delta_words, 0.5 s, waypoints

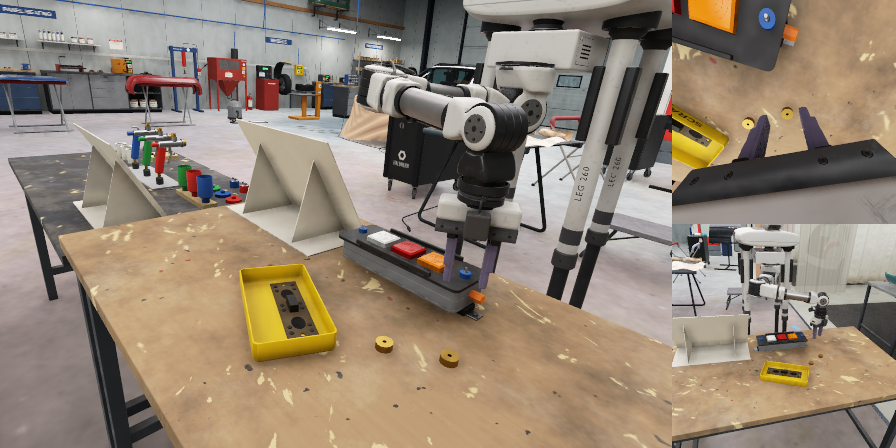R 217 281 543, 1 100 0, 95 0 -31, 42. Base. Camera 407, 2 36 93, 100 -6 0

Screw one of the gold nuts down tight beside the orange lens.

R left 18 down 61 near 46 cw 7 B500500500
